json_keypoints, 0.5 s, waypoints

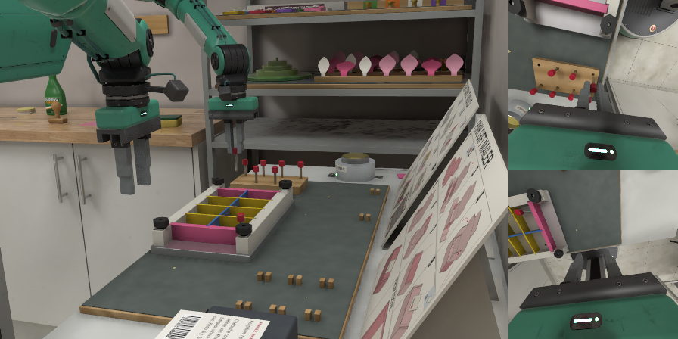R 360 -59 999, 0 0 -100, 0 -100 0, 40. L 341 446 940, 1 0 -100, -100 0 -1, 13. Base. Camera 800 -799 1231, -31 92 -25, 95 31 -4
{"right": {"points": [360.5, -59.6, 1119.5, 360.5, -29.2, 999.6, 360.4, -89.1, 999.3]}, "left": {"points": [339.9, 446.1, 1060.1, 324.2, 446.3, 940.0, 357.2, 446.4, 940.2]}, "base": [0.0, 0.0, 0.000]}

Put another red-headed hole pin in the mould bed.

{"right": {"points": [360.0, -60.7, 1119.1, 360.0, -30.2, 999.2, 360.0, -90.1, 998.9]}, "left": {"points": [345.7, 338.1, 1086.0, 331.4, 336.9, 966.0, 361.4, 337.1, 966.1]}, "base": [0.0, -0.6, 0.000]}
